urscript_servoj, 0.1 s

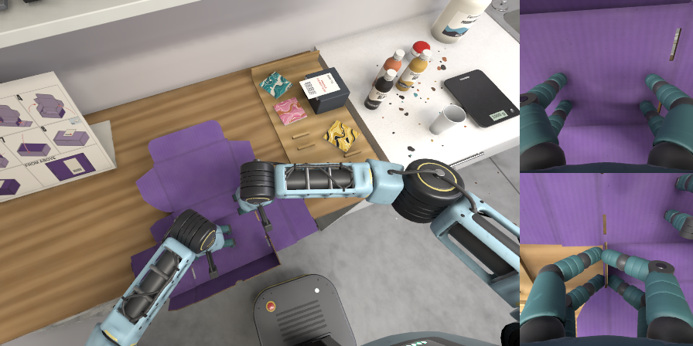R joints 74 -5 -86 70 66 -86 -20, 467 104 974, 14 2 -99, -9 100 1, 0, tips 19 -11 128, 19 3 123, -19 8 128, -19 -8 128. L joints 36 58 -54 116 61 -90 -39, 396 242 916, 1 0 -100, -4 100 0, 87, tips 18 51 131, 19 -52 131, -19 -52 131, -19 51 131. Torso joints 787. Base. Camera 276 148 1638, 37 -12 -92, -29 -96 1
servoj([1.2919, -0.0848, -1.5010, 1.2215, 1.1506, -1.5082, -0.3571]) # right
rq_move(255) # right
set_thumb([0.019, -0.011, 0.128]) # right
set_index([0.019, 0.003, 0.123]) # right
set_middle([-0.019, 0.008, 0.128]) # right
set_ring([-0.019, -0.008, 0.128]) # right
servoj([0.6211, 1.0103, -0.9418, 2.0237, 1.0638, -1.5658, -0.6761]) # left
rq_move(57) # left
set_thumb([0.018, 0.051, 0.131]) # left
set_index([0.019, -0.052, 0.131]) # left
set_middle([-0.019, -0.052, 0.131]) # left
set_ring([-0.019, 0.051, 0.131]) # left
set_torso([0.787])
set_base([0.000, 0.000, 0.0000])

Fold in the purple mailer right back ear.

servoj([1.2848, -0.0792, -1.5105, 1.2121, 1.1434, -1.4979, -0.3723]) # right
rq_move(254) # right
set_index([0.019, 0.006, 0.127]) # right
set_middle([-0.019, 0.006, 0.127]) # right
set_ring([-0.019, -0.005, 0.126]) # right
servoj([0.6098, 1.0090, -0.9492, 2.0111, 1.0567, -1.5472, -0.6843]) # left
rq_move(56) # left
set_thumb([0.019, 0.052, 0.131]) # left
set_index([0.019, -0.051, 0.131]) # left
set_middle([-0.019, -0.053, 0.131]) # left
set_torso([0.785])
set_base([0.000, 0.000, 0.0002])
